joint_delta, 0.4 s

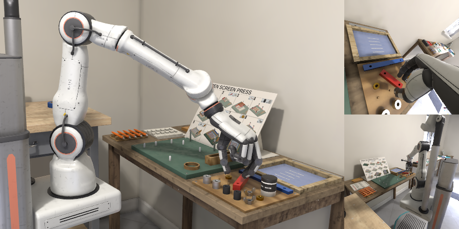R joints 46 -1 121 -29 31 22, 424 -399 58, -1 0 -100, 49 -87 -1, 37, tips 21 37 177, 33 95 178, 9 96 178, -14 57 94, -31 56 84. Torso joints 351. Base. Camera -464 -1100 455, 64 74 -20, 76 -65 3

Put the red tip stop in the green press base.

R454531473395529650501t500500500i500500500m500500500r500500500l500500500
